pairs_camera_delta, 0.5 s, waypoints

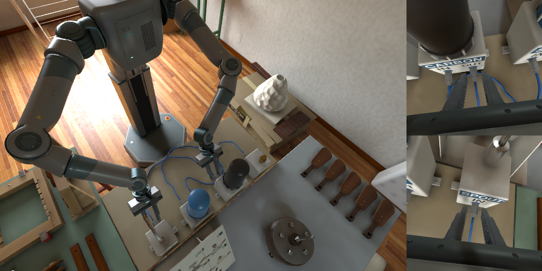R -221 386 872, 12 85 51, -76 41 -51, 34. L 62 206 1002, 24 79 57, -79 50 -36, 34. Base. Camera 1017, 6 -52 -85

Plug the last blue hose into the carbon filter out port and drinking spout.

R: position x=-43 y=-73 z=-49 rotation rx=+1.2 ry=+4.0 rz=-3.0 grip=+28 | L: position x=-20 y=-87 z=-38 rotation rx=-1.3 ry=+1.1 rz=-0.8 grip=+25 | base forward=+0 left=+0 turn_left=+0.0
